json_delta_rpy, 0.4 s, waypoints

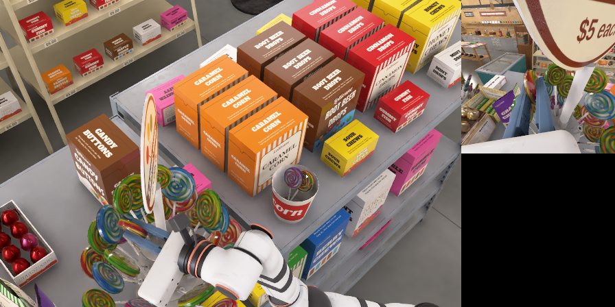R 657 -228 438, 87 -48 -14, -43 -86 29, 13. Camera 488 274 1282, 1 -63 -78, -100 -4 2

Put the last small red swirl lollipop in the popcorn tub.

{"arm": {"position": {"x": -13.2, "y": 36.2, "z": 42.4}, "rotation": {"roll": -0.1, "pitch": -0.4, "yaw": -0.1}, "grip": 0.09}}
